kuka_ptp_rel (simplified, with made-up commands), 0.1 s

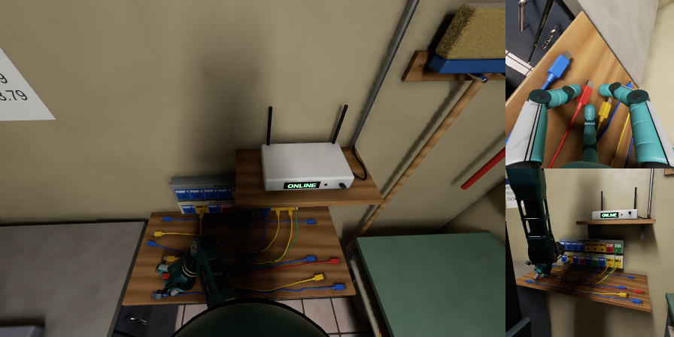R joints -24 7 82 40 -100 0, 369 296 915, 21 70 -68, 93 7 36, 33, tips 0 -24 152, 21 12 152, -21 12 153. Torso joints 834. Base. Camera 110 -1 1732, 68 -2 -73, -3 -100 0

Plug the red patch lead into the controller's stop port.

PTP_REL {A1 0.00, A2 -0.06, A3 -0.26, A4 -0.05, A5 0.22, A6 -0.19}
GRIP(28.7)
SET_thumb({thumb_x 0.0, thumb_y 3.1, thumb_z 0.0})
SET_index({index_x -2.2, index_y -0.8, index_z 0.0})
SET_middle({middle_x 3.4, middle_y -2.5, middle_z 0.2})
